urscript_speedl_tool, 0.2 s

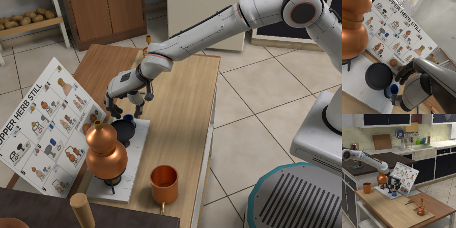R -183 926 902, 2 100 8, -98 1 17, 44, tips 21 34 177, 34 99 178, 9 99 178, -14 59 81, -31 59 74. Camera 1788, -2 72 69, 100 3 0

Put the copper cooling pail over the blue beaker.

speedl(in_tool([0.022, -0.046, -0.136, -0.03, 0.01, -0.43]), a=5)
rq_move(123)
set_thumb([0.000, -0.055, 0.000])
set_index([0.000, 0.058, 0.000])
set_middle([0.000, 0.057, 0.000])
set_ring([0.000, -0.002, 0.026])
set_little([0.001, -0.012, 0.023])
